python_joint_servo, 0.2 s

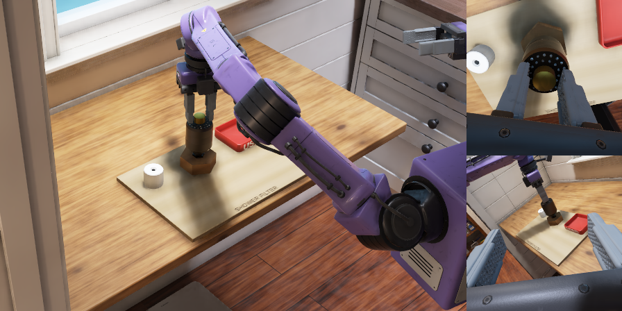R joints 151 77 47 129 -2 -29 141, 447 -104 289, 35 93 -10, 89 -36 -26, 94. L joints 141 37 30 72 -15 -101 -149, 575 360 149, 0 0 -100, -20 -98 0, 35. Torso joints 626. Base. Camera -666 1014 1095, 69 -41 -60, -48 -88 5
right.servo_j([2.627, 1.347, 0.823, 2.244, -0.029, -0.501, 2.460])
right.gripper.move(0.094)
left.servo_j([2.456, 0.639, 0.530, 1.258, -0.262, -1.766, -2.593])
left.gripper.move(0.035)
torso.move(0.626)
base.move(0.000, 0.000, 0.000)

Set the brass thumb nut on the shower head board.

left.servo_j([2.465, 0.635, 0.515, 1.262, -0.255, -1.758, -2.549])
left.gripper.move(0.013)
